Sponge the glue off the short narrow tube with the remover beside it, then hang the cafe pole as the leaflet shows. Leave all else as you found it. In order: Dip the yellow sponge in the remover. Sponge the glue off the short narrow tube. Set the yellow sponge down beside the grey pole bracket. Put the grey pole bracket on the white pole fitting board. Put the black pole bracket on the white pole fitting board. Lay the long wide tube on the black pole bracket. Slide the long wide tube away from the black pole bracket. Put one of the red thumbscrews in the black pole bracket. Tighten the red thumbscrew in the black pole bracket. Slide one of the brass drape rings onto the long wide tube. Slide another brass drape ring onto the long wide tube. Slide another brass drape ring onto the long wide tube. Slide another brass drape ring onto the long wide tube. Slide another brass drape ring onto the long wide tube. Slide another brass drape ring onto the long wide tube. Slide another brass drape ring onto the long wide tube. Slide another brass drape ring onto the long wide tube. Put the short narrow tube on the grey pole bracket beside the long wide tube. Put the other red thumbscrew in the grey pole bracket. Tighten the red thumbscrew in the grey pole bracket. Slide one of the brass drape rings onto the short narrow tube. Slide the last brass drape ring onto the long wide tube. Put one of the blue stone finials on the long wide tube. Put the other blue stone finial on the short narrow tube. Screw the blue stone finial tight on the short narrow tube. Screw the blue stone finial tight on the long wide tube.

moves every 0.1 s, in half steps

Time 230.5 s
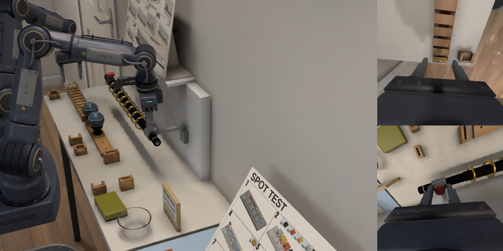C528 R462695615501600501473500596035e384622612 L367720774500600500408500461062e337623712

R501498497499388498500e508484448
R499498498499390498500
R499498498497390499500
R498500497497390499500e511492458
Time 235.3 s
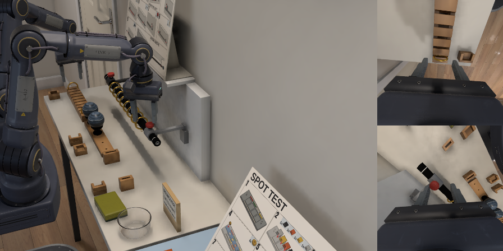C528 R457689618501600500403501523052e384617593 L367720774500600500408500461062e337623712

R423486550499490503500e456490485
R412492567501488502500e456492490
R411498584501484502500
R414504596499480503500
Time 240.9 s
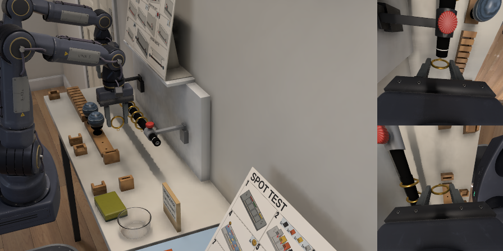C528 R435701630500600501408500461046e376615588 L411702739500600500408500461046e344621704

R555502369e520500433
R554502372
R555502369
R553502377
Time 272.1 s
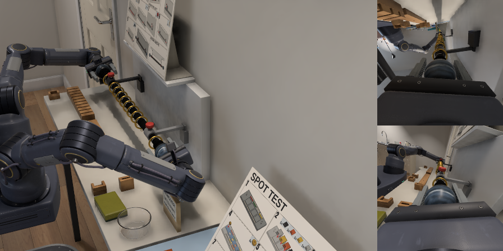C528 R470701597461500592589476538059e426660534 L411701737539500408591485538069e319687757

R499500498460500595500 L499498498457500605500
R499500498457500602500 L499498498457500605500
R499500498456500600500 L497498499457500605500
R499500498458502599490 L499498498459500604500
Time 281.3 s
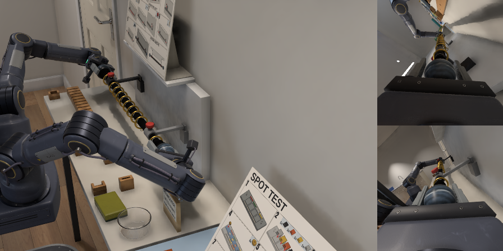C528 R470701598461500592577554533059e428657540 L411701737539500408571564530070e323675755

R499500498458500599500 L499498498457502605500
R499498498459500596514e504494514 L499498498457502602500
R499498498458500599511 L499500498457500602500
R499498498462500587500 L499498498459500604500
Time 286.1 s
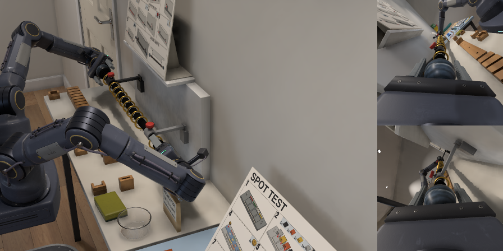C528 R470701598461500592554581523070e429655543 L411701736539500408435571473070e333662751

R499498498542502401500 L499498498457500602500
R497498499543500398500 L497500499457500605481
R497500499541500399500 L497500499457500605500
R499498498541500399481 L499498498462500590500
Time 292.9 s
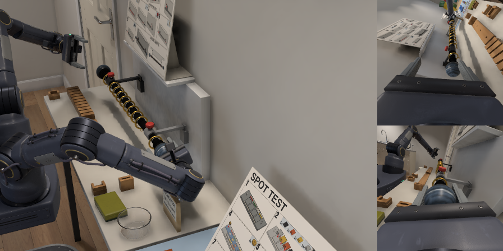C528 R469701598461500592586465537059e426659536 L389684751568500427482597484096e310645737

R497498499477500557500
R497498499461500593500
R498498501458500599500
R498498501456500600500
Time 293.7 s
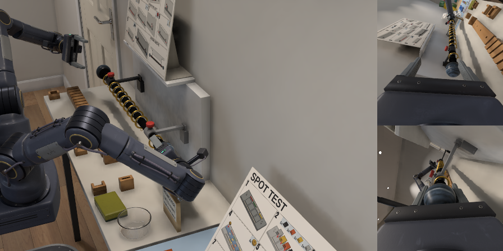C528 R469700598461499592538591517059e429655543 L388683751568500427482597484096e310645737

R500498500507500484500
hold
R499498498
hold
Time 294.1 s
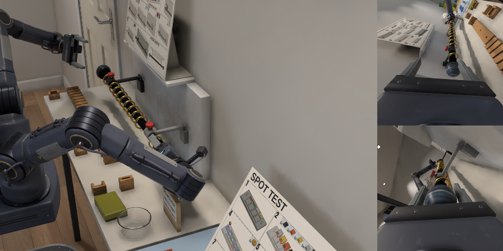C528 R469700598461499592552583523070e428655543 L389684751568500427482597484096e310645737

hold
R499500498500500500526
hold
hold
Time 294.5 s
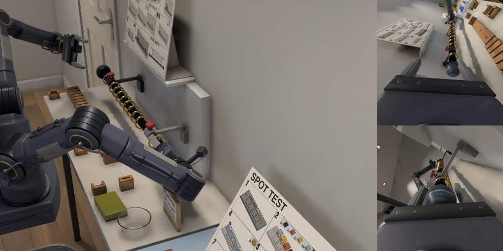C528 R469700598461499592552583523080e429655543 L389684751568500427482597484096e310645737

hold
hold
hold
hold
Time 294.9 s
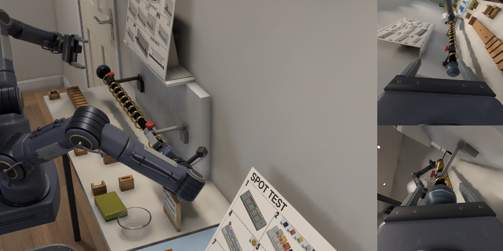C528 R469700598461499592552583523096e429655543 L389684751568500427482597484096e310645737

hold
hold
hold
R499498498
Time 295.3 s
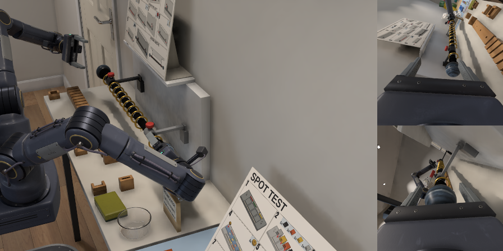C528 R469700598461499592552583523096e429655543 L389684751568500427482597484096e310645737

R507492489
R516486473
R523484450e502528473
R527484429e496544453
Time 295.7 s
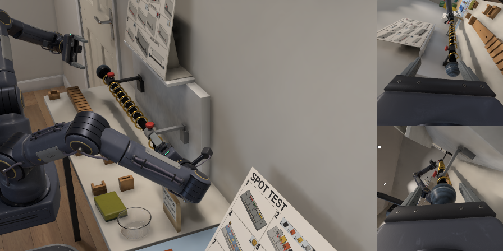C528 R473698590461499592552583523096e429658540 L389684751568500427482597484096e310645737

R526482420e491550447
R517480426500504500500e481550439
R493472443500516500500e450510435
R468462463502528499500e422454450
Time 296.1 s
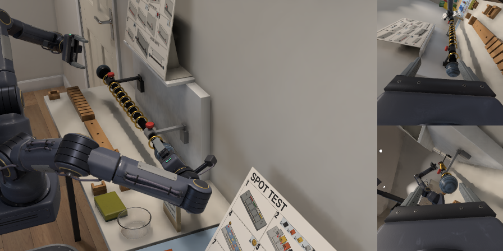C528 R475693576468500595553583518096e423666527 L389683751568501427482597484096e310645737

R448450473502536499500
R445448476500540500500
R457460480498532501500
R472476489500520500500
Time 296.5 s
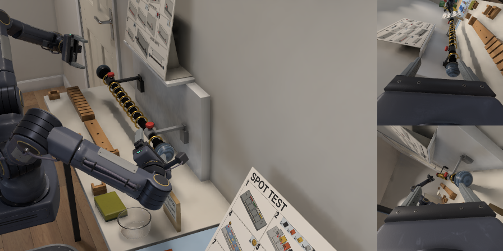C528 R465684572492500600556583504096e403647524 L388683751568500427482597484096e310645737

R487488494
R495494496500502500500
hold
R497500499
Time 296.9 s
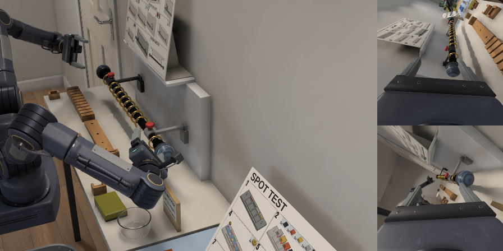C528 R464683571495500600556583503096e401644525 L389684751568500427482597484096e310645737

hold
hold
hold
hold
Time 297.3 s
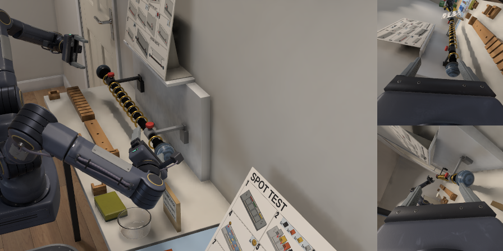C528 R464683572495500600556583503096e401645525 L389684751568500427482597484096e310645737

hold
hold
hold
hold
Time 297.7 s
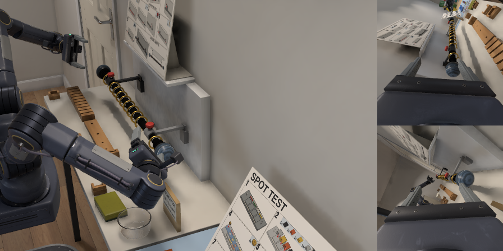C528 R464683572495500600556583503096e401645525 L389684751568500427482597484096e310645737

hold
hold
hold
hold
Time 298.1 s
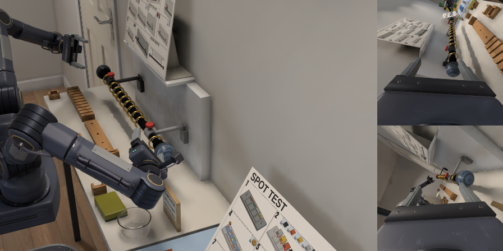C528 R464683572495500600556583503096e401645525 L389684751568500427482597484096e310645737

done
